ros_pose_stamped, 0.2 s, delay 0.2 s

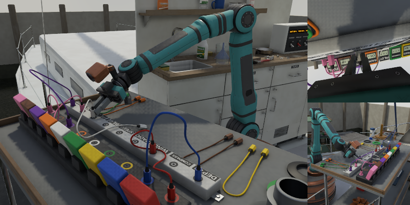R 720 -454 60, 86 -17 -47, 20 98 1, 16. Camera 1389 132 436, -83 -42 -37, -46 89 0
pose: {position: {x: 0.7196, y: -0.4544, z: 0.0599}, orientation: {x: 0.087, y: 0.854, z: -0.046, w: 0.511}}
gripper: {position: 0.0165}

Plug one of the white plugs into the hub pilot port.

pose: {position: {x: 0.7223, y: -0.4550, z: 0.0427}, orientation: {x: 0.087, y: 0.856, z: -0.045, w: 0.507}}
gripper: {position: 0.0004}
